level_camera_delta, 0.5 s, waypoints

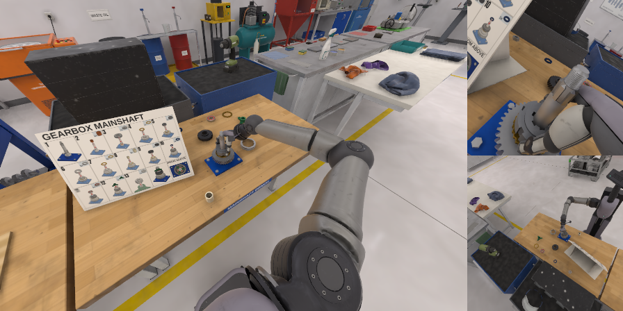R -50 492 483, -32 92 -21, -58 -2 81, 54, tips 12 4 106, 20 71 106, 5 71 105, -8 36 47. Base. Head -35 48. Camera 581, 0 74 67, 100 0 0

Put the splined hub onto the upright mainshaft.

R500504500501500499485t502532496i499484498m500484496r500500500 B500500500 E501500
